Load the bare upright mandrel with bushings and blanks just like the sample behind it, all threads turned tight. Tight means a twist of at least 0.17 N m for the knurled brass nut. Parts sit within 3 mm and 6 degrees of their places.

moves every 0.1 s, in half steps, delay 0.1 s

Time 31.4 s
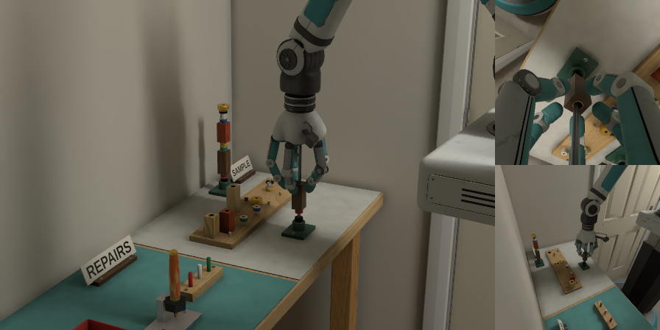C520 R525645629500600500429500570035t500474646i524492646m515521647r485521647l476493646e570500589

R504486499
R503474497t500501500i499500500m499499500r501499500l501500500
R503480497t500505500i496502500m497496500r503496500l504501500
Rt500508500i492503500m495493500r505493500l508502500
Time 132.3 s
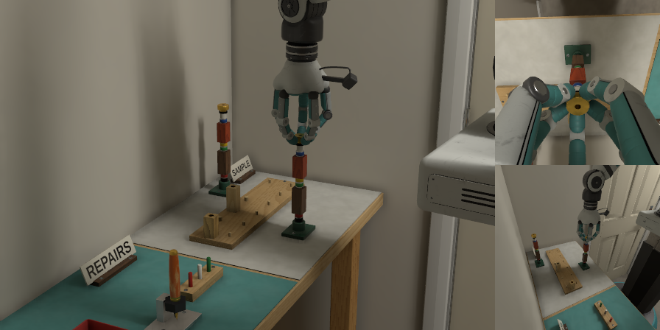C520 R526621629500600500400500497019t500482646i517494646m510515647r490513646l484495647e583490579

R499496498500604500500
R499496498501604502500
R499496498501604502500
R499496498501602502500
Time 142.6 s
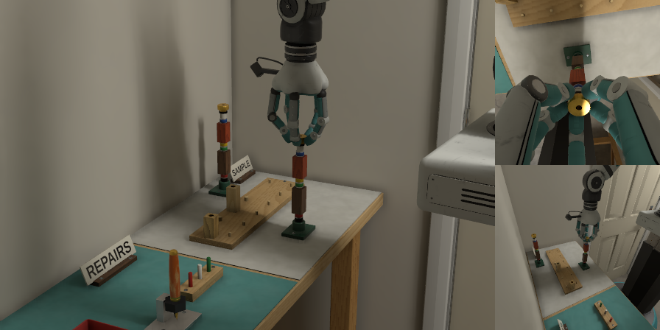C520 R525621628500600500599500512025t500481646i520494646m513518647r487516647l482494646e582490579

R502500499500396500500m501501500r499502500l496499501
R504500499500396500500
R504498499500398500500
R503498501500398500500
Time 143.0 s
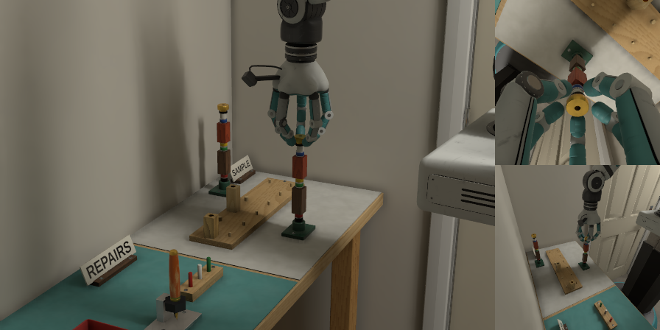C520 R525621628500600501561499579032t500477646i523493646m515520646r486520646l477493646e582490579

R503498501500396500500
R502498499500396500500l501500500
R502498499500398500500
R502500499500398500500
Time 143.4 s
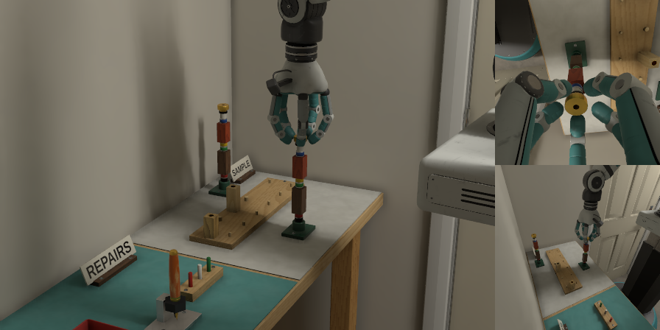C520 R525621628500600501487499599032t500477646i523493646m515520646r486520646l477493647e582490579

R503500501500396500500
R504498501500396500500
R504498499500396500500
R502498499499398498500
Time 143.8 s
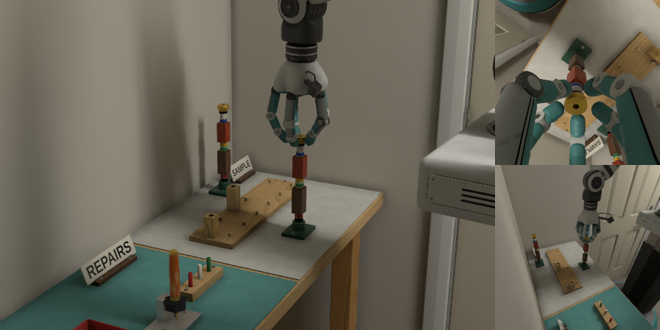C520 R525621628499600500421499561032t500477646i523493646m515520646r486520646l477493647e583490579

R502498499499398498500
R502498499500396500500
R502498499501396502500
R503498501500396500500
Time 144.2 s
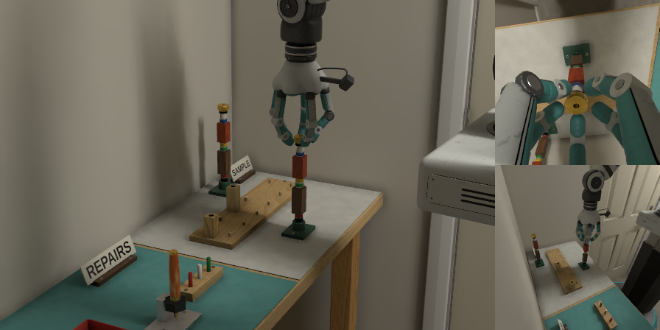C520 R525621628500600500403500477032t500477646i523493646m515520646r486520646l477493647e582490579

R504498501502398499500
R502498499500398500500
R502498499500396500500
R503500501500396500500
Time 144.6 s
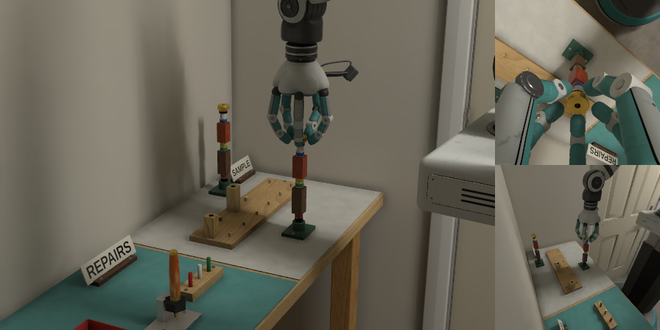C520 R525621628500600500439500421032t500477646i523493646m515520646r486520646l477493647e582490579

R503498501500396500500
R502498499500398500500l501500500
R504498499500398500500t500503500i496501500m498497500r502497500l504501500
R504498499500396500500t500504500i495501500r502496500l505502500
